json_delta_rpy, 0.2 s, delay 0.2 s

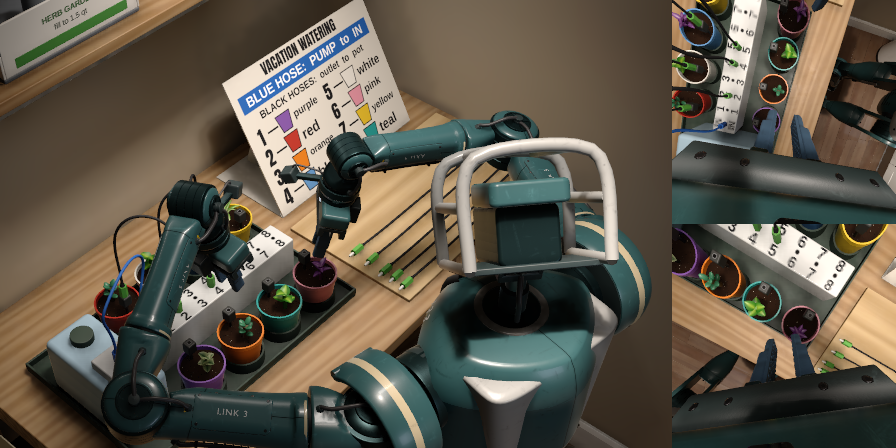R 463 -2 181, 15 18 -97, 80 -60 1, 22. L 428 204 259, 6 -26 -96, -97 -23 0, 22. Base. Camera -578 792 1488, 56 -45 -69, -62 -79 1

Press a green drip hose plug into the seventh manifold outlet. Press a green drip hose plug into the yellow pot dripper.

{"base": {"forward": 8.9, "left": -29.0, "turn_left": -2.6}}
